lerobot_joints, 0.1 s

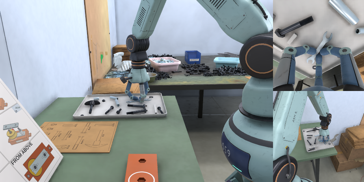R joints 52 31 109 15 34 19, 261 -377 3, 0 0 -100, 12 -99 0, 10, tips 0 -15 132, 10 7 132, -9 7 132. Torso joints 206. Base. Camera 416 561 351, -14 -94 -30, -99 16 -3
{"j1.pos": 52.4, "j2.pos": 31.5, "j3.pos": 108.9, "j4.pos": 15.1, "j5.pos": 34.3, "j6.pos": 18.8, "grip.pos": 7, "thumb_x.pos": 0.0, "thumb_y.pos": -15.3, "thumb_z.pos": 132.3, "index_x.pos": 10.4, "index_y.pos": 7.1, "index_z.pos": 132.1, "middle_x.pos": -9.4, "middle_y.pos": 6.9, "middle_z.pos": 132.3, "t1.pos": 206.2, "forward.pos": 0.0, "left.pos": 0.0, "turn_left.pos": 0.0}

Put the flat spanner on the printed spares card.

{"j1.pos": 52.3, "j2.pos": 31.6, "j3.pos": 108.9, "j4.pos": 15.1, "j5.pos": 34.2, "j6.pos": 18.8, "grip.pos": 0, "thumb_x.pos": 0.0, "thumb_y.pos": -12.6, "thumb_z.pos": 131.4, "index_x.pos": 9.6, "index_y.pos": 5.0, "index_z.pos": 131.2, "middle_x.pos": -8.7, "middle_y.pos": 4.8, "middle_z.pos": 131.5, "t1.pos": 206.1, "forward.pos": 0.0, "left.pos": 0.0, "turn_left.pos": 0.0}
